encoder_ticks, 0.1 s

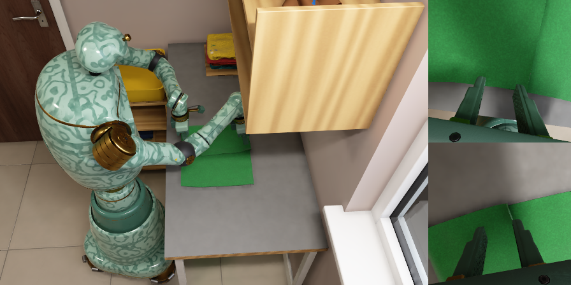R joints 47 -12 -22 65 134 124 -3, 570 -60 876, 18 -9 -98, -28 -96 3, 33. L joints 58 21 -83 117 89 -116 -67, 337 24 878, 9 -8 -99, -28 -96 5, 36. Torso joints 356. Base. Camera 104 -1034 2193, 20 59 -78, 95 -32 0
2581,1910,1794,2788,3571,3455,2018,33,2713,2288,1108,3384,3063,725,1289,36,356,0,0,2048

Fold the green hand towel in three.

2566,1911,1810,2798,3584,3430,2023,36,2719,2250,1082,3360,3061,704,1323,36,356,0,0,2048
